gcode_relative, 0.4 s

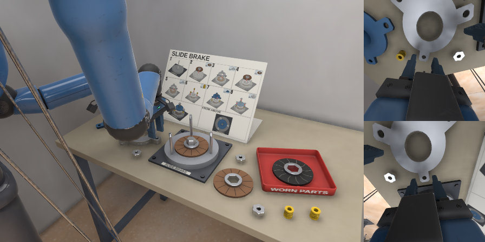R 415 34 51, 0 0 -100, 99 13 0, 41. L 337 136 52, 0 0 -100, -39 -92 0, 41. Base. Camera -140 -574 586, 65 56 -52, 63 -77 -4

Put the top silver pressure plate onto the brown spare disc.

T1 G91 G1 X-0.2 Y0.2 Z-3.2
T2 G91 G1 X0.3 Y0.2 Z-3.6 A-0.1 B0.0 C0.5 S41.5
